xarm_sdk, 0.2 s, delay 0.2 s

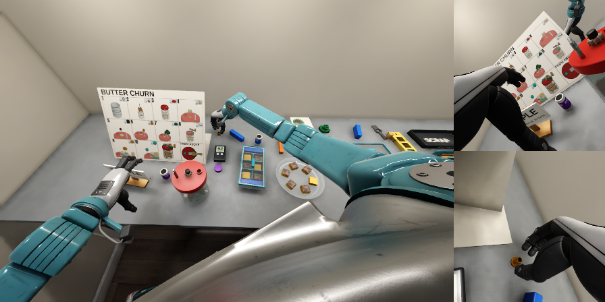R 630 -250 38, 0 0 -100, 97 23 0, 28, tips 15 25 125, 24 68 125, 6 68 125. L 419 120 142, 37 -16 -91, -84 36 -41, 96, tips 16 25 116, 21 -119 116, 4 -119 117. Base. Head -27 51. Camera 108 -34 569, 56 -28 -78, -45 -89 0
right.set_servo_cartesian([629.5, -249.6, 37.8, -179.8, -0.2, 103.1])
right.set_gripper_position(248)
right.move_thumb(15.2, 25.1, 124.7)
right.move_index(23.7, 68.4, 125.4)
right.move_middle(6.0, 67.8, 125.3)
left.set_servo_cartesian([418.9, 119.9, 142.3, -156.0, -0.2, -113.0])
left.set_gripper_position(850)
left.move_thumb(15.7, 25.3, 115.5)
left.move_index(21.4, -118.8, 116.3)
left.move_middle(4.5, -119.2, 117.3)
base.move(0.0, 0.0, 0.0)
head.move(-26.5, 51.4)

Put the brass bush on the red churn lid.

right.set_servo_cartesian([630.0, -248.4, 20.1, -179.9, -0.1, 103.1])
right.set_gripper_position(247)
right.move_thumb(15.3, 25.3, 124.7)
right.move_index(23.7, 68.1, 125.4)
right.move_middle(6.0, 67.5, 124.9)
left.set_servo_cartesian([419.0, 119.9, 142.2, -156.0, -0.2, -113.0])
left.move_thumb(14.9, 25.6, 115.3)
left.move_index(21.4, -119.6, 115.6)
left.move_middle(3.6, -118.5, 117.2)
